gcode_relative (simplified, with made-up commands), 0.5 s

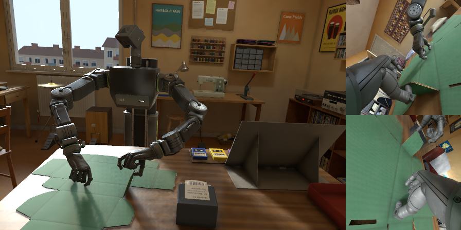R 673 -55 2, 22 -9 -97, 41 91 1, 30, tips 13 11 91, 13 69 91, 5 37 62, -9 33 55, -18 33 50. L 685 131 75, 36 -38 -85, -34 80 -50, 29, tips 15 -11 90, 13 -69 91, 5 -37 62, -8 -34 55, -18 -33 50. Base. Camera 1424 347 494, -96 -8 -25, -10 99 6

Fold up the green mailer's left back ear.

T1 G91 G1 X0.0 Y0.0 Z0.0 A0.0 B0.0 C0.0 S32.4
T1 M100 (thumb) 0.2 -0.9 -0.9
T2 G91 G1 X-1.1 Y-49.1 Z-18.2 A15.0 B-0.1 C-0.1 S30.0
T2 M100 (thumb) -1.5 0.7 0.5
